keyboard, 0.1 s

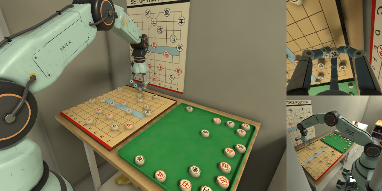R -27 357 864, -1 100 -1, 100 1 1, 26, tips 0 -20 147, 18 10 146, -19 11 146. Base. Camera 413, -2 43 90, 100 4 0

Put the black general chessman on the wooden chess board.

> a4 f3 w5 e1 x15
